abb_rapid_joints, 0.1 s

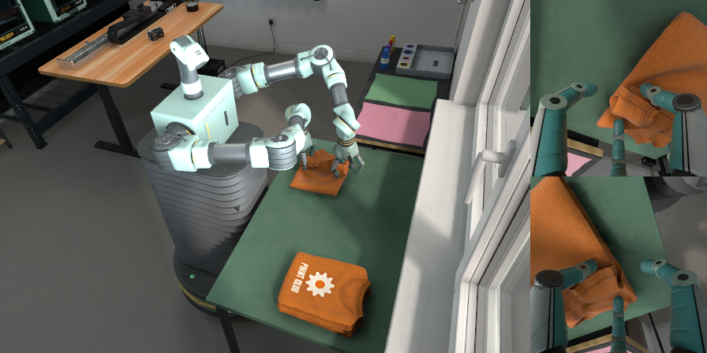R joints 95 -9 -101 97 -114 84 142, 353 175 45, 0 13 -99, -51 85 12, 71, tips 0 -43 146, 38 22 147, -38 22 146. L joints 107 25 -123 93 -103 85 -82, 530 175 46, 0 14 -99, -49 -86 -12, 70, tips 0 43 147, 37 -21 147, -37 -21 147. Torso joints 248. Base. Camera 787 -958 1094, -35 64 -68, 91 40 -9
T_ROB_R: MoveAbsJ [94.6,-9.3,-100.5,97.5,-113.6,83.9,141.7], vmax, fine, tool0;
T_ROB_R: g_MoveTo 70.9;
T_ROB_R: Set_thumb [0.0,-43.3,146.4];
T_ROB_R: Set_index [37.7,21.8,146.7];
T_ROB_R: Set_middle [-37.7,21.6,146.4];
T_ROB_L: MoveAbsJ [106.5,24.8,-122.8,92.5,-103.4,84.7,-82.3], vmax, fine, tool0;
T_ROB_L: g_MoveTo 69.9;
T_ROB_L: Set_thumb [0.0,42.9,146.9];
T_ROB_L: Set_index [37.2,-21.5,146.8];
T_ROB_L: Set_middle [-37.2,-21.4,146.8];
Set_torso [247.8];
Set_base [0.0,0.0,0.0];

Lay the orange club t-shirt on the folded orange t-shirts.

T_ROB_R: MoveAbsJ [94.3,-7.6,-100.2,100.0,-114.2,81.2,143.9], vmax, fine, tool0;
T_ROB_R: Set_thumb [0.0,-43.6,146.2];
T_ROB_R: Set_index [38.2,22.0,146.4];
T_ROB_R: Set_middle [-38.2,21.7,146.1];
T_ROB_L: MoveAbsJ [107.0,22.8,-123.9,91.6,-104.0,86.3,-82.2], vmax, fine, tool0;
T_ROB_L: g_MoveTo 70.3;
T_ROB_L: Set_thumb [0.0,43.3,146.7];
T_ROB_L: Set_index [38.1,-21.8,146.8];
T_ROB_L: Set_middle [-38.1,-21.9,146.8];
Set_base [0.2,-0.2,0.0];
